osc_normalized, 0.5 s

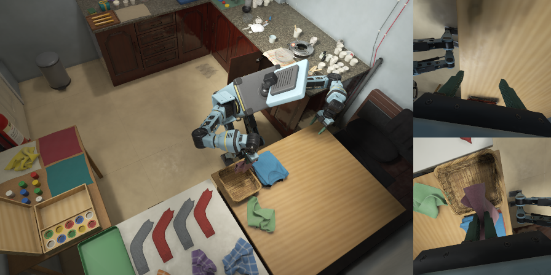R 478 -315 989, 1 0 -100, -100 0 -1, 11. L 429 282 908, 0 -34 -94, 100 0 0, 79. Base. Camera 1044 -907 2361, -49 27 -83, 45 89 3

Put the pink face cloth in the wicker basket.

[0.000, 0.000, 0.000, 0.000, 0.000, 0.000, 0.89, 0.000, 0.000, 0.000, 0.000, 0.000, 0.000, -0.44, 0.000, -0.151, 0.000]
